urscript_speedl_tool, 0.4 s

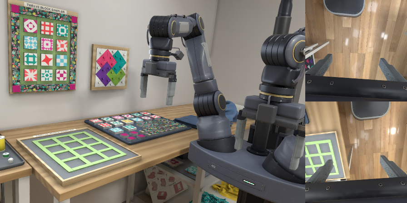R 23 140 774, 0 100 0, 70 0 -71, 110. L 268 192 499, 0 100 0, 70 0 -71, 110. Base. Camera 421, 2 19 98, 100 -9 0

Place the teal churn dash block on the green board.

speedl(in_tool([0.017, -0.026, 0.010, 0.00, 0.01, 0.00]), a=5) # right
rq_move(93) # right
speedl(in_tool([0.000, 0.001, 0.000, 0.00, 0.00, 0.00]), a=5) # left
rq_move(0) # left
set_base([0.000, 0.000, -0.002])
